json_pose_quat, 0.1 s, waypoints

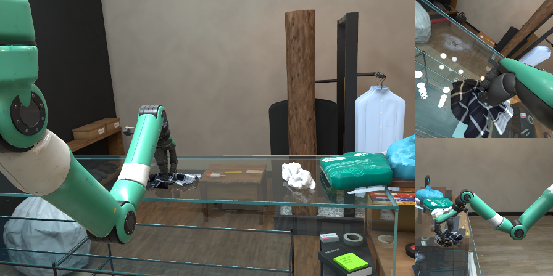R 62 702 1074, 0 0 -100, -2 100 0, 0, tips 21 44 154, 32 64 155, 6 64 154. Camera 545 -458 1478, -26 94 -22, 97 25 -7
{"arm": {"position": [0.062, 0.702, 1.074], "rotation": [0.000, -0.009, 1.000, 0.000], "gripper": 0.000, "thumb": [0.021, 0.044, 0.154], "index": [0.032, 0.064, 0.155], "middle": [0.006, 0.064, 0.154]}}

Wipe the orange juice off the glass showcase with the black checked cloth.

{"arm": {"position": [0.150, 0.696, 1.146], "rotation": [0.000, -0.008, 1.000, -0.001], "thumb": [0.024, 0.074, 0.142], "index": [0.029, 0.047, 0.147], "middle": [0.007, 0.055, 0.150]}}
